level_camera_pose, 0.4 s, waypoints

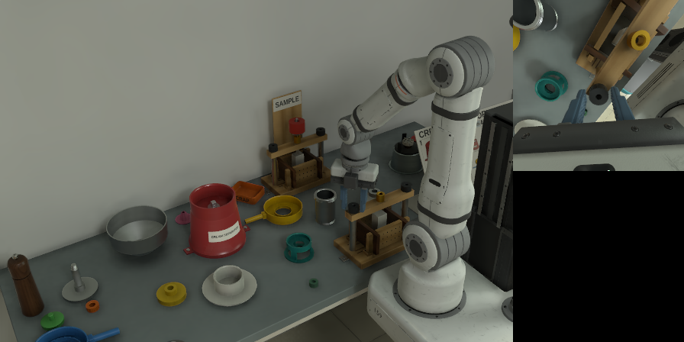R 198 899 1287, 0 100 0, 93 0 -38, 37. Base. Camera 1065, -3 52 85, 100 6 0
R549725572500600500593500462037 B500500500

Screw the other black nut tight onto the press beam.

R549724572500600500586500552037
